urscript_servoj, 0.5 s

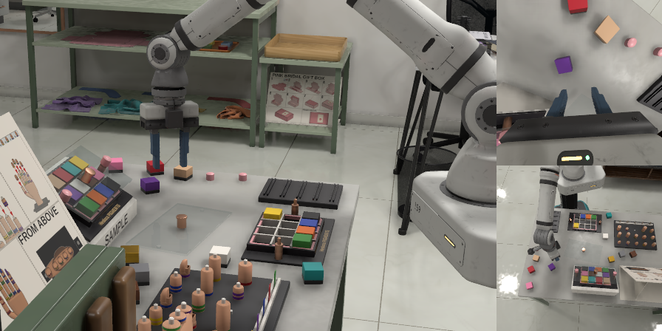R joints 27 47 81 6 55 48, 624 -264 65, 0 10 -100, -98 -20 -2, 46. Torso joints 481. Camera 744 1344 606, -16 -93 -32, -99 16 3
servoj([0.4690, 0.8170, 1.4170, 0.1057, 0.9549, 0.8320])
rq_move(148)
set_torso([0.481])

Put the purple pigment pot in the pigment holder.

servoj([0.4633, 0.9486, 1.2097, 0.0043, 0.9898, 0.7835])
